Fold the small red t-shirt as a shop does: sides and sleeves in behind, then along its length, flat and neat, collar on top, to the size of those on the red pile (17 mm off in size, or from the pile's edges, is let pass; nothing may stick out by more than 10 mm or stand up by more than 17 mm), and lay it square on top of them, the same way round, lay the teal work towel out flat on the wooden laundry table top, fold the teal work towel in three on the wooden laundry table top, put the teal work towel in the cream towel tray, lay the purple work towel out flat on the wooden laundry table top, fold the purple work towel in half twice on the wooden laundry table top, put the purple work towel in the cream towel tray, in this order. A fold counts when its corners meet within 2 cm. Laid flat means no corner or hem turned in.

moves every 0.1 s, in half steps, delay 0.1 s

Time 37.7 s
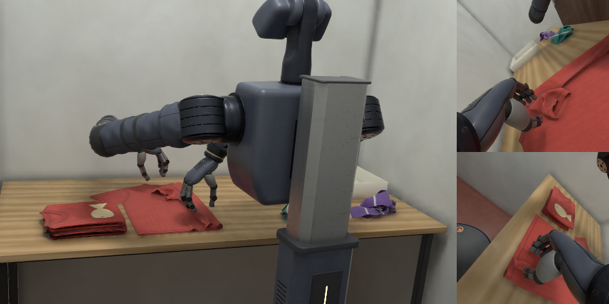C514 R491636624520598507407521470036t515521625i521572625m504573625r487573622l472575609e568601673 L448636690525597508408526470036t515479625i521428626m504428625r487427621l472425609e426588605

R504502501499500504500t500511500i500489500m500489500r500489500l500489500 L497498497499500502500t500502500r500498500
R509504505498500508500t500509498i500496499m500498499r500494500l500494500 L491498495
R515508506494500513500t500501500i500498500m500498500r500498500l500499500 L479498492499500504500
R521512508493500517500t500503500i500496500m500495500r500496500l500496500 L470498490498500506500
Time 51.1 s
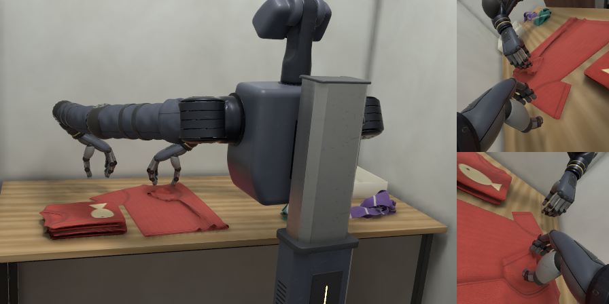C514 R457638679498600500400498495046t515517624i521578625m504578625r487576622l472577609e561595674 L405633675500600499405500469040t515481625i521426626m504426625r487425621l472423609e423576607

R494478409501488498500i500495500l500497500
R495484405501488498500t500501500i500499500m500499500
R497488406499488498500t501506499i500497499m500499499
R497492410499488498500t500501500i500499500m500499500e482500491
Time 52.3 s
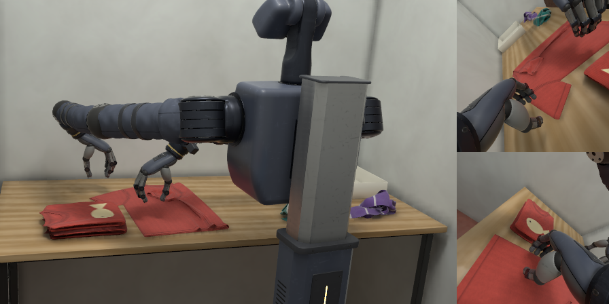C514 R455635625500600500405500469036t515522624i521572625m504572625r487573622l472575609e549590670 L405633675500600500405500469040t515481625i521426626m504426625r487425621l472423609e423576608

R503514426500490500500e477510479
R503514436500492500500e479512480
R502512449500492500500
R501510465
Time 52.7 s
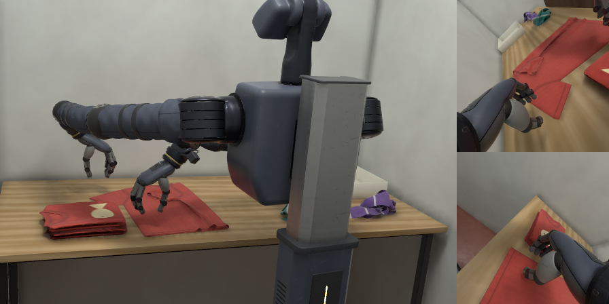C514 R456638611500600500407500462036t515522624i521572625m504572625r487573622l472575609e544593665 L405633675500600500405500469040t515481625i521426626m504426625r487425621l472423609e423576607

R500506477
R501502488498498499500
R501500496
hold
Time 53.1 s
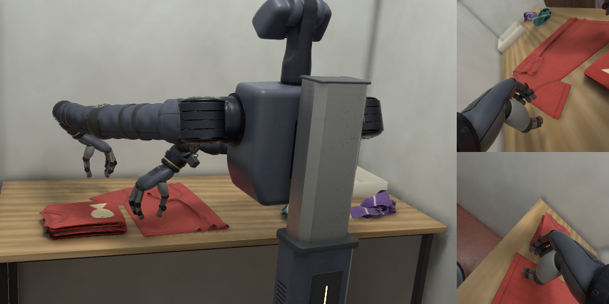C514 R456639608500600500408500461036t515522624i521572625m504572625r487573622l472575609e543593664 L405633675500600500405500469040t515481625i521426626m504426625r487425621l472423609e423576607

hold
R501508498499500504500 L499518489501494498500
R501518498 L496536478501490498500
R499522498499500504500 L493546473501488498500
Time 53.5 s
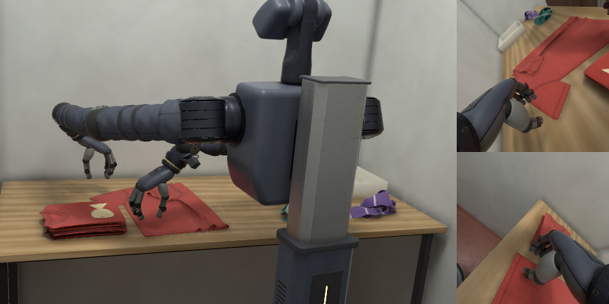C514 R456640607499600499408499461036t515522624i521572625m504572625r487573622l472575609e544595664 L404637673501600500406500465040t515481625i521426626m504426625r487425621l472423609e421579603

R499522498499500504500 L494544476502490499500
R501522498 L498538485502494499500
R502522501e509524490 L501530496
R502522501e510530486 L502524501
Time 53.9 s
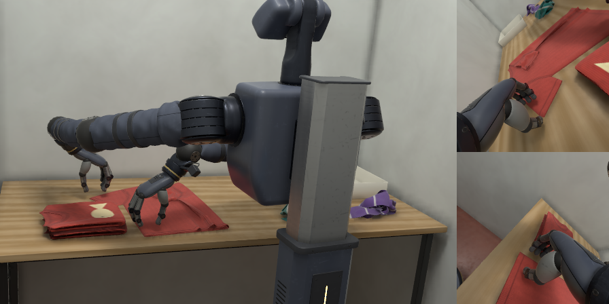C514 R455645607497600499408497461036t515522624i521572625m504572625r487573622l472575609e545599662 L403645670502600501408502461040t515481625i521426626m504426625r487425621l472423609e419584599

R501522502e509528488 L502522501
R499518502 L500518500
R500512500 L498512499
R501508498 L500508500
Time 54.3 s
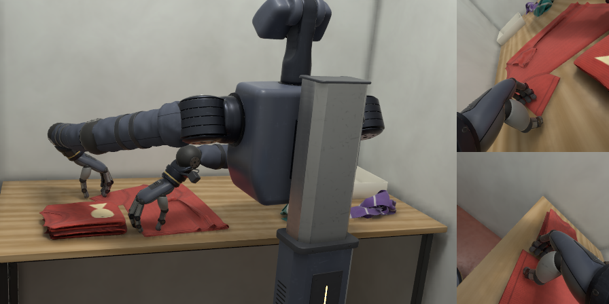C514 R455649607497600499408497461036t515522624i521572625m504572625r487573622l472575609e547603660 L403649670502600501408502461040t515481625i521426626m504426625r487425621l472423609e421585600

R501506498
L500502500
R500504500 L500504500
hold
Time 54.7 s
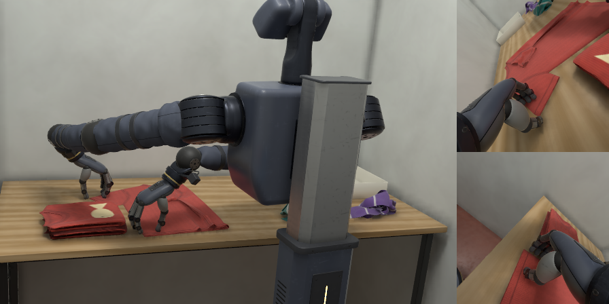C514 R455650607497600499408497461036t514521624i521572625m504572625r487573622l472575609e547603660 L404650670502600501408502461040t515481625i521426626m504426625r487425621l472423609e421585600

hold
R502504501t501504500i500495500m500496500r500494500l500495500 L504504501t500493500i500506500m500505500r500505500l500505500
R505504504 L507504504
R507504504t501504500i500495500m500496500r500494499l500495500 L509504505t500493499i500506500m500505500r500505500l500505500
R507504504t501503500i500495500m500495500r500494499l500495500 L509504505t500493499i500506500m500505500r500505500l500505500
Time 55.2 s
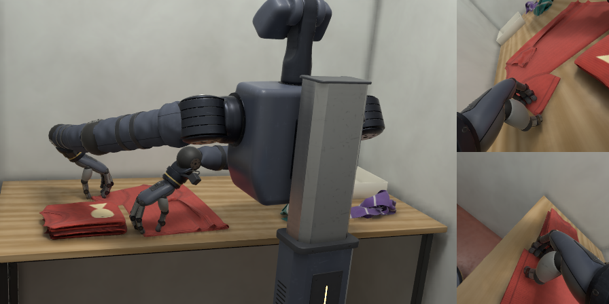C514 R456650608497600499408497461028t515525624i521568625m504569625r487567622l472570609e547603661 L405650670502600501408502461029t515475625i521432626m504431625r487430621l472428609e421586600

R506504502t500503500i500495500r500494500l500495500 L509504505i500505500m500505500l500505500
R506504502i500495500m500495500l500495500 L510502503i500505500m500504500r500505500l501505500
R505504504t501502501i500495500m500495500r500495500l500495500 L510502503t500497500i500505500m500504500r500505500l501505500
Rt501502501i500495500m500495500r500494500l500495500 L507504504t500497500i500504500m500504500l500505500
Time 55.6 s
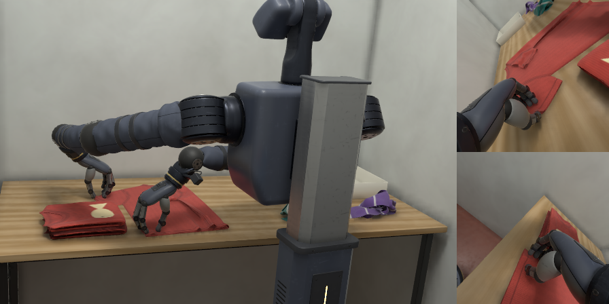C514 R457650608497600499408497461019t514529624i521562625m504564625r487561622l472564609e548603661 L407650671502600501408502461018t515471624i521439625m504437625r487435621l472434609e421586599

R503504503t501503501i500495500m500495500l501495500 L507502504t500497500i500504500m500504500r500505500l500505500e498494499
R503504503t501504500i500495500m500495500r500495500l501495500 L508502502t500496500i500504500m500504500r500505500l500505500
Rt501505500i500495500m500495500r500494500l500495500 L504502501t500496500i500503500m500504500r500505500l500505500
Rt500505500i500494500m500495500r500494500l500495500 L503502503t500496500i500503500r500505500l500505500
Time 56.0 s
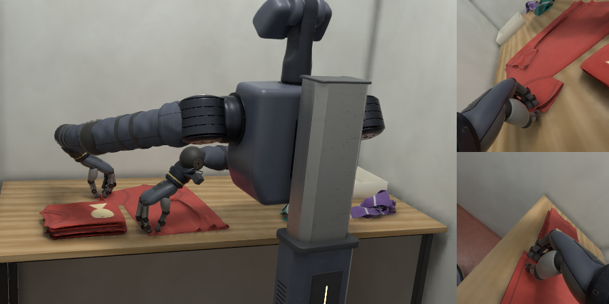C514 R458650608497600499408497461008t515533624i521555626m504556625r487554622l472557609e549603662 L408650672502600501408502461007t515466624i521446625m504443625r487442621l472441609e420585599

Rt500505500i500494500m500495500r500494500l500495500 Lt500496500i500503501m500504501r500505500l500505500
Rt500505500i500494499m500495500r500495500l500495500 L500502500t500495500i500503501r500505500l500505500
Rt500506500i500495499m500495500l500495500 Lt500495500i500504500m500504501r500505500l500505500
Rt500507500i500496499m500495500 Lt500494500i500505499m500505500r500505500l500505500
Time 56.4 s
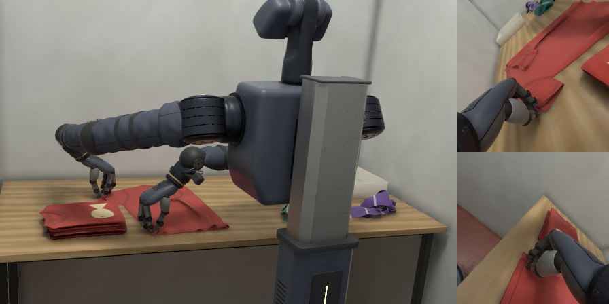C514 R458650608497600499408497461000t515536625i521551626m504551626r487548622l472551609e549603662 L409650672502600501408502461001t515464625i521449626m504446626r487447622l472447609e420585599

Rt501507498i500495498m500498499 Lt500492499m500506499r500505500
Rt501513496i499492497m501496498 Lt500495499i500503499m500502499
Rt502518494i499489496m501495497 Lt501489496i499506498m500503498
Rt502518494 Lt501484495i499509497m500504498
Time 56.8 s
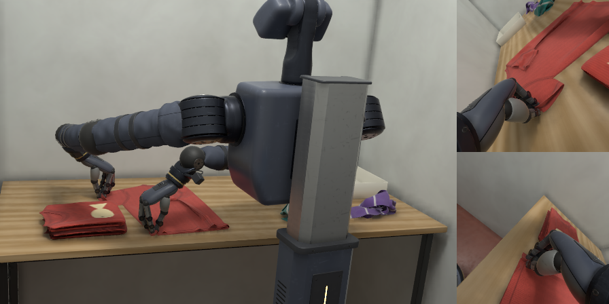C514 R458649608497600499408497461000t514537625i522550626m504549626r487547622l472549609e549603662 L409650672502600501408502461000t515464626i521450626m504449626r487453622l472451609e420585599

Lt501481494i499510496m500505498
hold
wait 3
R499502502499500502500 L500498500
R501498502 L500490500498500501500
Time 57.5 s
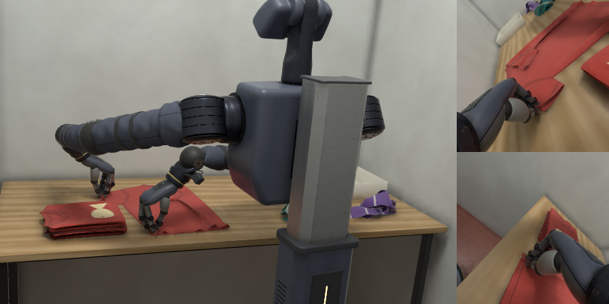C514 R458649608497600499408497461000t514537625i523548625m504549626r487547622l472549609e549603662 L409650672502600501408502461000t515462625i522449626m503449626r487453622l472451609e420585598

R502496501499500504500 L502476501497500503500m501504498
R502492501496500505500 L506466502498500506500
R504488501496500507500 L512460503498500508500
R506486502498500508500 L515458506496500507500
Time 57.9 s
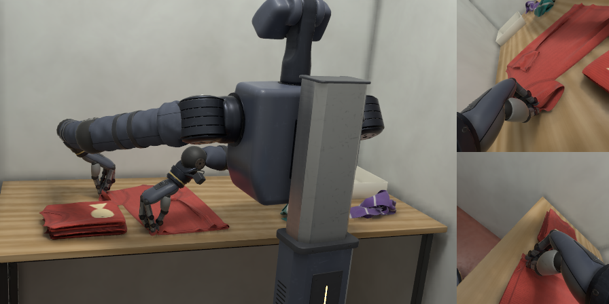C514 R458648608494600497408493461000t514537625i523548625m504549626r487547622l472549609e551604663 L409644672498600499408498461000t514460625i522449626m504449626r487453622l472451609e418582596

R508488502498500508500 L518458509496500507500
R507488504496500507500 L520460510496500507500
R509488505496500505500 L526462511498500508500
R512488503496500505500 L530462512498500508500
